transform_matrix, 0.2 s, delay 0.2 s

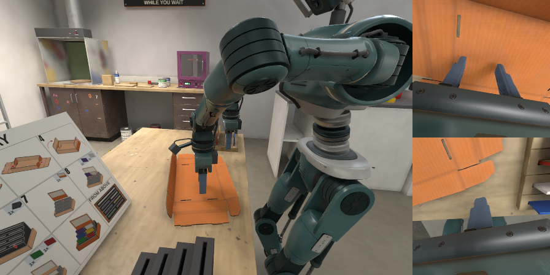R 316 -86 65, 0 0 -100, 8 -100 0, 0. L 407 142 28, 0 -1 -100, 13 -99 1, 54. Base. Camera 372 702 399, 4 -93 -36, -100 -5 2
right matrix: 0.997 0.077 0.003 0.316 0.077 -0.997 0.002 -0.086 0.003 -0.002 -1.000 0.065; gripper: 0.000
left matrix: 0.991 0.131 -0.004 0.407 0.131 -0.991 -0.006 0.142 -0.005 0.006 -1.000 0.028; gripper: 0.054
base: 0.000 0.000 0.000

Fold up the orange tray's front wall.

right matrix: 0.993 0.117 -0.004 0.316 0.117 -0.993 -0.008 -0.090 -0.005 0.007 -1.000 0.056
left matrix: 0.991 0.130 -0.006 0.407 0.130 -0.991 -0.005 0.142 -0.007 0.004 -1.000 0.027
